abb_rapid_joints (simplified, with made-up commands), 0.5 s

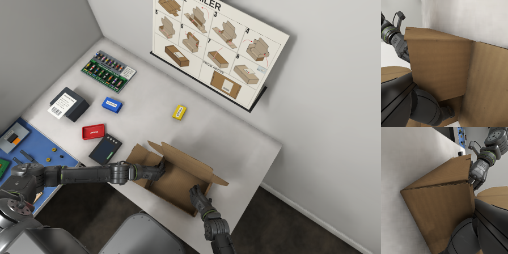R joints 31 42 -75 92 68 -16 -75, 451 -84 24, 58 11 -81, -14 99 4, 61, tips 13 2 104, 17 76 105, 3 75 105, -11 76 102, -22 74 92. L joints 5 42 -50 102 10 -21 -38, 433 134 29, 71 12 -69, -12 99 6, 0, tips 13 -33 104, 18 -42 105, 5 -43 104, -11 -42 102, -22 -41 91. Torso joints 833. Base. Camera 325 -120 1112, 29 23 -93, 61 -79 0
T_ROB_R: MoveAbsJ [31.2,42.0,-75.0,91.5,67.7,-16.2,-75.4], v10, fine, tool0;
T_ROB_R: g_MoveTo 60.9;
T_ROB_R: Set_thumb [12.7,2.0,104.3];
T_ROB_R: Set_index [17.5,75.5,105.4];
T_ROB_R: Set_middle [3.1,75.4,105.1];
T_ROB_R: Set_ring [-10.9,76.2,102.4];
T_ROB_R: Set_little [-22.4,74.2,91.9];
T_ROB_L: MoveAbsJ [5.1,41.6,-50.2,102.2,9.7,-21.0,-37.5], v10, fine, tool0;
T_ROB_L: g_MoveTo 0.0;
T_ROB_L: Set_thumb [13.3,-32.8,104.4];
T_ROB_L: Set_index [18.0,-42.3,105.0];
T_ROB_L: Set_middle [4.8,-42.5,104.3];
T_ROB_L: Set_ring [-10.6,-41.6,101.7];
T_ROB_L: Set_little [-22.0,-40.7,91.3];
Set_torso [832.9];
Set_base [0.0,0.0,0.0];

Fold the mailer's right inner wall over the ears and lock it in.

T_ROB_R: MoveAbsJ [35.6,42.6,-81.1,89.0,89.5,-11.1,-92.6], v50, fine, tool0;
T_ROB_R: g_MoveTo 59.8;
T_ROB_R: Set_thumb [12.7,3.4,104.3];
T_ROB_R: Set_index [17.4,75.3,105.3];
T_ROB_R: Set_middle [3.2,75.7,105.0];
T_ROB_R: Set_ring [-10.8,76.3,102.4];
T_ROB_R: Set_little [-23.1,77.1,90.7];
T_ROB_L: MoveAbsJ [5.4,41.6,-50.4,102.1,10.1,-21.2,-37.5], v10, fine, tool0;
T_ROB_L: Set_thumb [16.6,-63.0,88.4];
T_ROB_L: Set_index [15.5,-24.5,95.1];
T_ROB_L: Set_middle [4.4,-35.8,100.7];
T_ROB_L: Set_ring [-9.6,-36.7,99.6];
T_ROB_L: Set_little [-22.1,-38.9,90.4];
Set_torso [831.8];
